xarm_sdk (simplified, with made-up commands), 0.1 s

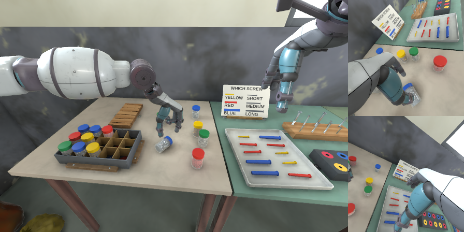R 670 -116 306, 0 0 -100, 100 0 0, 119, tips 21 -14 152, 30 130 154, 6 130 155. L 680 191 88, -26 0 -97, -81 55 21, 40, tips 21 -16 153, 21 -99 155, 8 -54 93. Camera 260 29 457, 79 27 -55, 32 -95 0
right.set_servo_cartesian([669.7, -115.9, 305.7, -180.0, 0.0, 90.0])
right.set_gripper_position(850)
right.move_thumb(21.3, -13.6, 151.9)
right.move_index(29.9, 129.6, 153.6)
right.move_middle(5.8, 130.3, 154.5)
left.set_servo_cartesian([679.7, 191.4, 88.4, 167.6, -8.2, -122.1])
left.set_gripper_position(286)
left.move_thumb(21.3, -16.2, 153.2)
left.move_index(21.1, -99.0, 154.6)
left.move_middle(8.5, -54.4, 92.9)

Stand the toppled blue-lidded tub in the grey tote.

right.set_servo_cartesian([669.6, -116.0, 305.7, -180.0, 0.0, 89.9])
right.move_thumb(21.2, -13.5, 151.9)
right.move_index(30.0, 129.5, 153.6)
right.move_middle(5.7, 130.2, 154.5)
left.set_servo_cartesian([679.6, 194.6, 89.6, 166.9, -12.6, -130.5])
left.set_gripper_position(285)
left.move_thumb(21.2, -16.3, 153.2)
left.move_index(20.9, -99.0, 154.6)
left.move_middle(8.7, -53.9, 93.2)
